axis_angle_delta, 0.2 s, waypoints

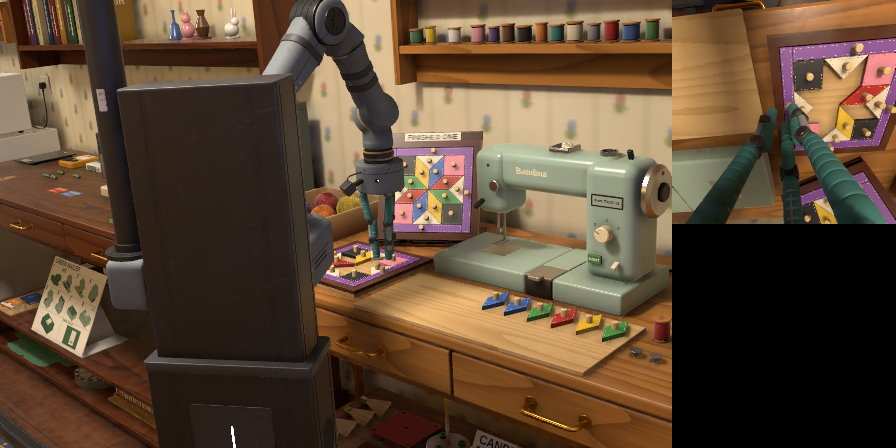R 484 -108 828, 1 1 -100, -9 100 0, 22. Base. Camera -1140 -461 1376, 93 26 -28, 25 -97 -8

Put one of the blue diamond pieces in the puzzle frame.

position: -2.8 -4.8 0.0; rotation: -0.07 0.00 1.00 7.0
base: 0.0 0.0 0.0
